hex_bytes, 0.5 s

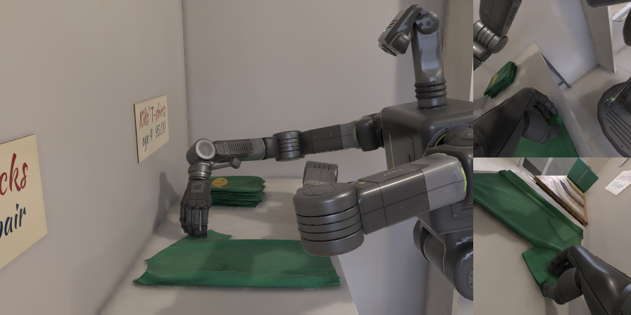R -102 443 1141, 0 100 0, -7 0 -100, 26, tips 15 26 124, 21 67 125, 4 67 125, -13 68 121, -28 69 109. L 199 444 1046, 0 100 0, -7 0 -100, 19, tips 15 -29 125, 21 -64 125, 4 -63 125, -12 -65 121, -28 -66 109. Base. Camera 459, -1 21 98, 100 3 0

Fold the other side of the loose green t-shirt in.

80A83F7FE800800800E1D7FE83A8018007998018017957FE80079380180A7818017FF8417FE800800800FE88077957F780086C8028008718008008648017FD872801800800800
